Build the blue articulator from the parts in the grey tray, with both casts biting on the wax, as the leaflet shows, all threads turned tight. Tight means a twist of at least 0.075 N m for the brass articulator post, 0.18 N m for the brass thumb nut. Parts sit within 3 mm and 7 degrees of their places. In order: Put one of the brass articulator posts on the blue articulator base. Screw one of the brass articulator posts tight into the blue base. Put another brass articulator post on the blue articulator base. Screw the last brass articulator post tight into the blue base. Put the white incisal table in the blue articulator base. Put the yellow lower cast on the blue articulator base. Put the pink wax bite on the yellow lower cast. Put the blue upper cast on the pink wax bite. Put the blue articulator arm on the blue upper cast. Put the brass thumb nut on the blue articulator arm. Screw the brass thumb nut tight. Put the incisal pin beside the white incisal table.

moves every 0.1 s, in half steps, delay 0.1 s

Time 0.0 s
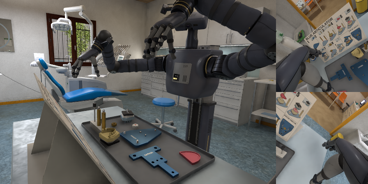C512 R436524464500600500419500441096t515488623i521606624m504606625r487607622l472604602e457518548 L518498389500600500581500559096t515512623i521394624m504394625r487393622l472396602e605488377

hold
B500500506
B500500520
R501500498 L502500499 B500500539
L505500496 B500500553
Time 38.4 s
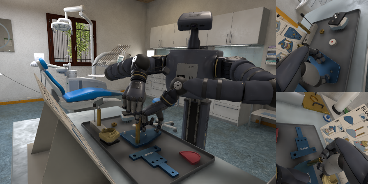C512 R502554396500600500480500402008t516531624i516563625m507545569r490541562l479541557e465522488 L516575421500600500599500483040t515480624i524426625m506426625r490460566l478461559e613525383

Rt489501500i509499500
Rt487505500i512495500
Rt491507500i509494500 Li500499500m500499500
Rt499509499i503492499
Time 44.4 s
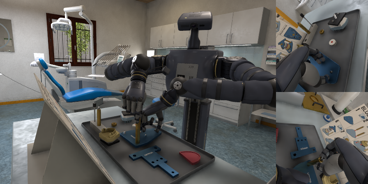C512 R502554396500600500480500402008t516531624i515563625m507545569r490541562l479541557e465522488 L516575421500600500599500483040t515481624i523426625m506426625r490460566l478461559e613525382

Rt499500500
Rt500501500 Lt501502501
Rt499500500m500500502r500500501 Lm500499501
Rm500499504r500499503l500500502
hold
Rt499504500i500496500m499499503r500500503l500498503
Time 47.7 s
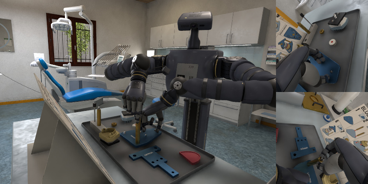C512 R502554396500600500480500402004t515534624i516561625m506545563r490543556l478542551e465522488 L516575421500600500599500483040t515480624i523426625m506425625r490460566l478461559e613525382

Rt495496500i504504500l501499502 Li501500501
Rt491500500i509500500m500500502r500499502l501500502
Rt488505500i511496500m500500502 Lm500499501
Rt490506500i509494500r500500502l500500502 Lm500500501
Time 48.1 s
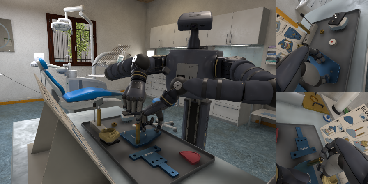C512 R502554396500600500480500402010t511530624i520564625m506545566r490542559l478541553e465522488 L516575420500600500599500483040t516481624i524426626m506425625r490460566l478461559e613525382

Rt498508500i503493500m500500502 Lm500501500
Rt506510499i497490498r500500501 Lt500501501
Rt510512498i493487496 Li500499500
Rt511507499i495491497r500500501
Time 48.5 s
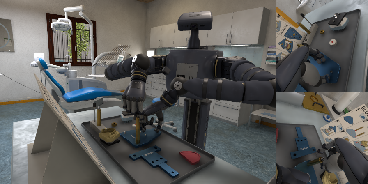C512 R502554396500600500480500402000t505539624i527555625m506545568r490542561l478541555e465522488 L516575420499600500599501483040t516480625i524426626m506425625r490460566l478461559e613525382

Ri496493497 Li500500499
Rt510507498i496492497m500500501 Lt500502500i500500499
Rt510508497l501500501
Rt510509497i495491496
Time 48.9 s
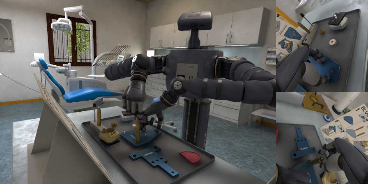C512 R502554396500600500480500402000t507537624i525556625m506545569r490542562l478541555e465522488 L516575421500600500599500483039t515480625i524426625m506426625r490460566l478461559e613525382

Rt511510497
Rt511511496i496490495
Ri497489496
Rt509513495 Li500500501
